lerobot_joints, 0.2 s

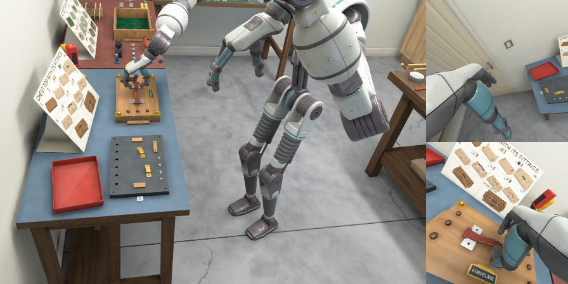R joints 54 71 -70 113 30 -61 78, 602 -406 883, 0 1 -100, 94 -35 -1, 19, tips 24 31 133, 25 86 136, 8 55 93. L joints 79 55 -22 103 64 -109 25, 646 427 1415, 0 0 -100, -100 0 0, 119, tips 21 14 152, 30 -130 154, 6 -130 154. Torso joints 555. Base. Camera 1180 1110 1906, -45 -63 -64, -86 51 10
{"right_j1.pos": 54.1, "right_j2.pos": 70.7, "right_j3.pos": -69.9, "right_j4.pos": 113.3, "right_j5.pos": 29.7, "right_j6.pos": -61.2, "right_j7.pos": 78.4, "right_grip.pos": 16, "right_thumb_x.pos": 23.7, "right_thumb_y.pos": 30.7, "right_thumb_z.pos": 133.5, "right_index_x.pos": 25.2, "right_index_y.pos": 85.7, "right_index_z.pos": 135.6, "right_middle_x.pos": 8.5, "right_middle_y.pos": 54.6, "right_middle_z.pos": 93.0, "left_j1.pos": 78.5, "left_j2.pos": 55.4, "left_j3.pos": -22.0, "left_j4.pos": 103.4, "left_j5.pos": 63.7, "left_j6.pos": -109.1, "left_j7.pos": 24.8, "left_grip.pos": 100, "left_thumb_x.pos": 21.4, "left_thumb_y.pos": 13.5, "left_thumb_z.pos": 151.9, "left_index_x.pos": 29.9, "left_index_y.pos": -129.6, "left_index_z.pos": 153.6, "left_middle_x.pos": 5.8, "left_middle_y.pos": -130.1, "left_middle_z.pos": 154.5, "t1.pos": 554.7, "forward.pos": 0.0, "left.pos": 0.0, "turn_left.pos": 0.0}

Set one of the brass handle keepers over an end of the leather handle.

{"right_j1.pos": 55.1, "right_j2.pos": 69.5, "right_j3.pos": -70.0, "right_j4.pos": 112.9, "right_j5.pos": 31.1, "right_j6.pos": -58.9, "right_j7.pos": 72.8, "right_grip.pos": 19, "right_thumb_x.pos": 23.8, "right_thumb_y.pos": 28.5, "right_thumb_z.pos": 133.5, "right_index_x.pos": 24.7, "right_index_y.pos": 87.8, "right_index_z.pos": 134.7, "right_middle_x.pos": 8.5, "right_middle_y.pos": 54.6, "right_middle_z.pos": 93.1, "left_j1.pos": 78.5, "left_j2.pos": 55.3, "left_j3.pos": -22.0, "left_j4.pos": 103.3, "left_j5.pos": 63.6, "left_j6.pos": -109.0, "left_j7.pos": 24.7, "left_grip.pos": 100, "left_thumb_x.pos": 21.4, "left_thumb_y.pos": 13.5, "left_thumb_z.pos": 151.9, "left_index_x.pos": 29.9, "left_index_y.pos": -129.6, "left_index_z.pos": 153.6, "left_middle_x.pos": 5.8, "left_middle_y.pos": -130.1, "left_middle_z.pos": 154.5, "t1.pos": 554.7, "forward.pos": 0.0, "left.pos": 0.0, "turn_left.pos": 0.0}
